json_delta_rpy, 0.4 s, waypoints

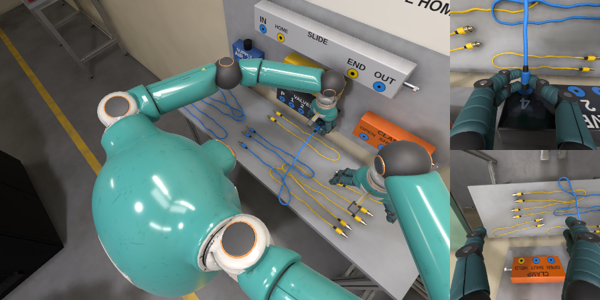R 333 -333 1061, 13 -1 -99, -1 100 -1, 126, tips 0 -75 146, 12 74 147, -12 74 147. L 538 -91 910, 9 0 -100, 1 100 0, 9, tips 0 13 144, 12 -13 146, -12 -12 146. Base. Camera 12 -297 1675, 25 44 -86, 73 -67 -13

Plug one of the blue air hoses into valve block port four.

{"right": {"position": {"x": 2.7, "y": -0.5, "z": -0.9}, "rotation": {"roll": 0.0, "pitch": 0.2, "yaw": 0.0}, "middle": {"middle_x": 0.0, "middle_y": -0.1, "middle_z": 0.0}}, "left": {"position": {"x": 9.5, "y": 1.9, "z": -0.8}, "rotation": {"roll": -0.1, "pitch": -0.9, "yaw": 0.4}, "grip": 0.00, "thumb": {"thumb_x": 0.0, "thumb_y": -29.7, "thumb_z": -17.7}, "index": {"index_x": 0.0, "index_y": 24.4, "index_z": -12.1}, "middle": {"middle_x": 0.0, "middle_y": 24.1, "middle_z": -12.1}}, "base": {"forward": 0.2, "left": -0.2, "turn_left": 0.0}}
